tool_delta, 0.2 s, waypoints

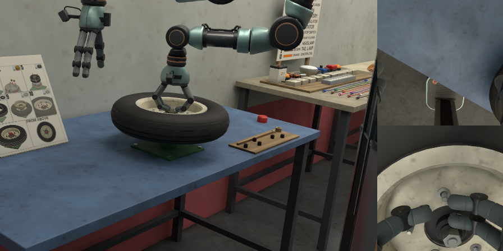R -17 386 1522, 0 100 0, -99 0 17, 16, tips 0 -17 129, 12 16 131, -12 16 131. L -220 213 1221, 0 100 0, 15 0 99, 126, tips 0 75 145, 12 -74 147, -12 -74 147. Base. Camera 528, 2 27 96, 100 -9 0

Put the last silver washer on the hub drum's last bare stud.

R462467485501499500501t500500500i500500500m500500500 L499501500500500500500 B500500500
